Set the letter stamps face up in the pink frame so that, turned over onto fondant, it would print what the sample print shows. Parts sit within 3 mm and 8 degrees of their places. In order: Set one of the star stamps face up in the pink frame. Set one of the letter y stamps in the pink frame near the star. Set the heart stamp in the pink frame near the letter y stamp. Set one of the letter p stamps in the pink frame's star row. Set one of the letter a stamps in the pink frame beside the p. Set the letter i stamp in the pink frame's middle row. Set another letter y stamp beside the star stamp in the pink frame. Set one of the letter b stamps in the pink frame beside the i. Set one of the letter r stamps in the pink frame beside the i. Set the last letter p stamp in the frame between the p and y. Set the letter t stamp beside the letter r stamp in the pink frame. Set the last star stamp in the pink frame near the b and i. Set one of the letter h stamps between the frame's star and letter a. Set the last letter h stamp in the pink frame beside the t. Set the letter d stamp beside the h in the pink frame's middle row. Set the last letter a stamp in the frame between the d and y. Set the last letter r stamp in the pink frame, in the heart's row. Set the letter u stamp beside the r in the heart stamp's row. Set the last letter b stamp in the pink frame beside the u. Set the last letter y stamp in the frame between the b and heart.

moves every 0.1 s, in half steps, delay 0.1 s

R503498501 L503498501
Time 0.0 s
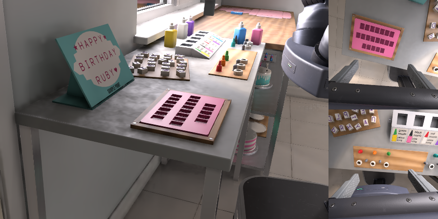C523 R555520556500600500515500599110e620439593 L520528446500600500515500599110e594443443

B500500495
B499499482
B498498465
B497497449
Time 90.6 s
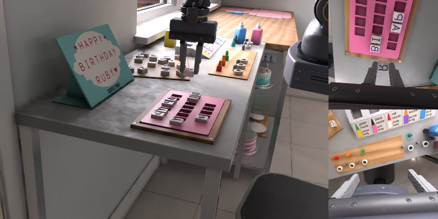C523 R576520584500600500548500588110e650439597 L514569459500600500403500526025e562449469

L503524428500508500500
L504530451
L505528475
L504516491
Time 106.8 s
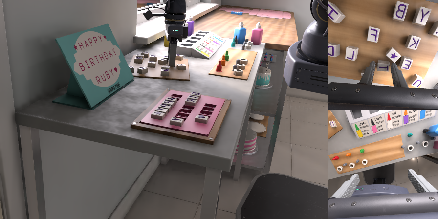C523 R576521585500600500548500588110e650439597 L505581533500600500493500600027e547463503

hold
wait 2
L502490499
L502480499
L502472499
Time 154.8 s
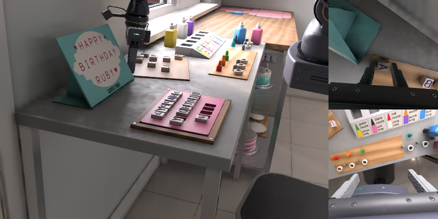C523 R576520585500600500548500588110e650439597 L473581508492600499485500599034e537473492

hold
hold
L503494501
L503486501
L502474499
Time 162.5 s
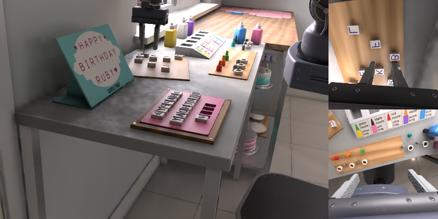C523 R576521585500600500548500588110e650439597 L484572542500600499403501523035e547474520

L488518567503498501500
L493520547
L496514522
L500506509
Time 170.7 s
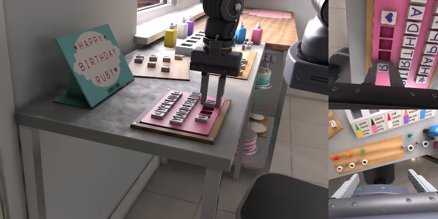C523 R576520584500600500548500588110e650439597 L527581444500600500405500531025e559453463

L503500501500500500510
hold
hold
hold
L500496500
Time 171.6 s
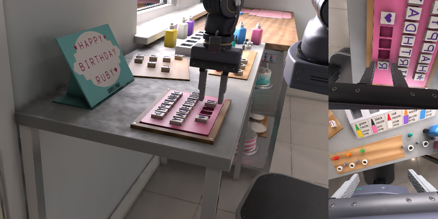C523 R576520584500600500548500588110e650439597 L527578445500600500406500534035e561451464

L497470547500538500500
L493472569500558500500
L490474589500574500500
L489480600500584500500
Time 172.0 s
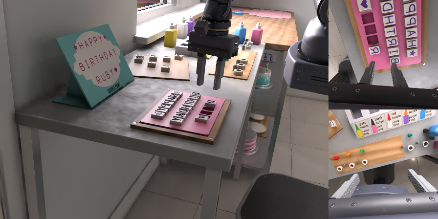C523 R576520584500600500548500588110e650439597 L525572459500600500426500567035e566447467

L488486603500586500500
L487488604501586502500
L489492605501586502500
L489496605500588500500
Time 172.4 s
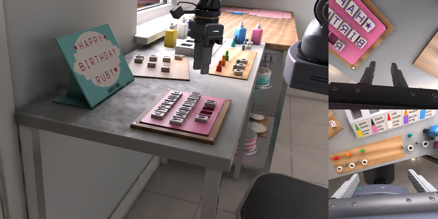C523 R576520585500600500548500588110e650439597 L522570480500600500479500598035e566447471

L489498608500590500500
L488500603500586500500
L488500603500586500500
L487498604502586499500
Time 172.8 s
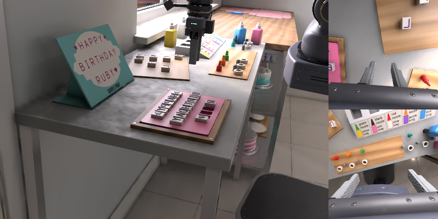C523 R576520585500600500548500588110e650439597 L519570503500600499543501590035e561449479

L488498603502586499500
L488500603501586502500
L488502603501584502500
L489504605500586500500
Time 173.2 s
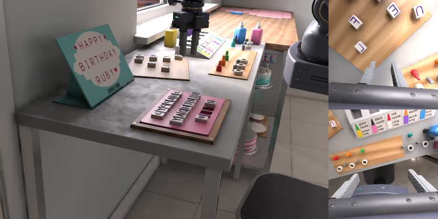C523 R576520585500600500548500588110e650439597 L516570524500600500588500548035e554454486

L488508606500588500500
L488512603500588500500
L490516593502580499500
L491518582503568501500
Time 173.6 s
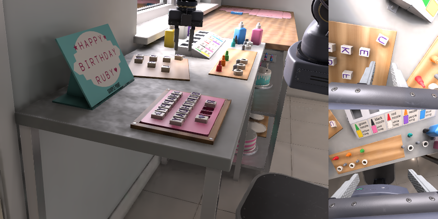C523 R576521585500600500548500588110e650439597 L514573546501600499599499488035e546463496

L493520556501548502500
L498520535501530502500
L499512516500514500500
L500504504
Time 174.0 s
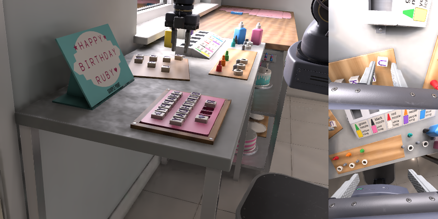C523 R576521585500600500548500588110e650439597 L512577555500600499593500463035e542469501

hold
hold
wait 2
L501498497
hold
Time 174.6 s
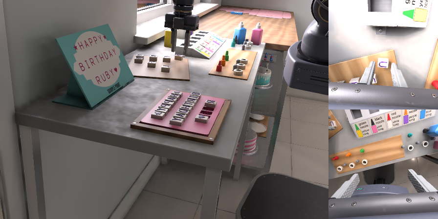C523 R576521585500600500548500588110e650439597 L512577554500600499593500463035e542469501

L501498497
hold
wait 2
L502510499
L502518499
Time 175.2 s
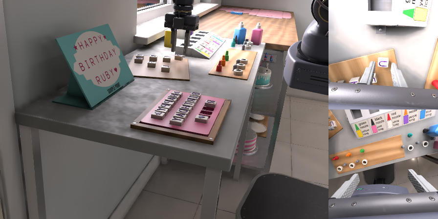C523 R576521585500600500548500588110e650439597 L512577554500600500593500463035e542469501

L502520499
L502514499
L502508499
L502504499
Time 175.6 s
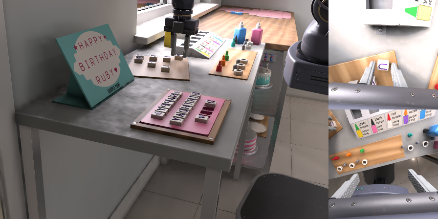C523 R576521585500600500548500588110e650439597 L512581554500600499593500463035e541471502

hold
hold
hold
L500498500501500502481
hold
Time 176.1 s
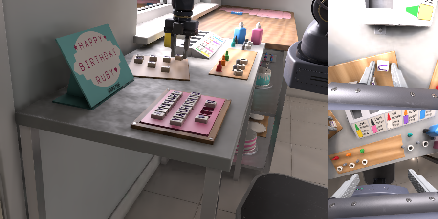C523 R576521585500600500548500588110e650439597 L512581554500600500593500463035e541471503

L502498499
hold
hold
hold
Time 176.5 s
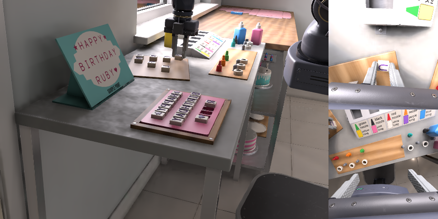C523 R576521585500600500548500588110e650439597 L512581554499600500593500463025e541471503

L502494499
L502486499
L502476499
L502468499
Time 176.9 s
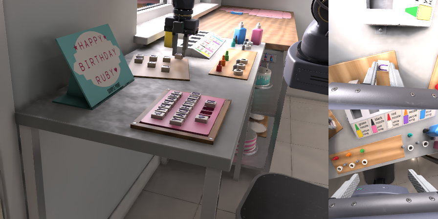C523 R576521585500600500548500588110e650439597 L512579554499600500593500463025e542470502

L503466494500496500500
L504468482500486500500
L506474463500470500500
L506476438502452499500
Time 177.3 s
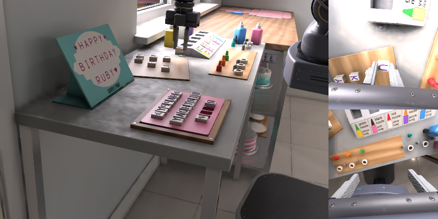C523 R576521585500600500548500588110e650439597 L513572550499600500596501474025e545465498

L508478417500436500500
L513480400499422498500
L513486392499414498500
L512490390500414500500
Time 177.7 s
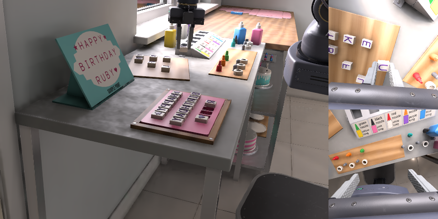C523 R576520585500600500548500588110e650439597 L515569531500600500596500527025e552456488

L514492389500412500500
L514496389500412500500
L513498387499412498500
L512498390499414498500
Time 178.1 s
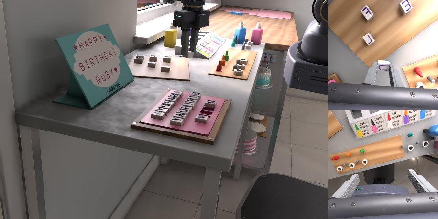C523 R576520585500600500548500588110e650439597 L517568507500600500561500579025e560450478

L512498390500414500500
L515498391498412501500
L515500391498412501500
L514500389500412500500
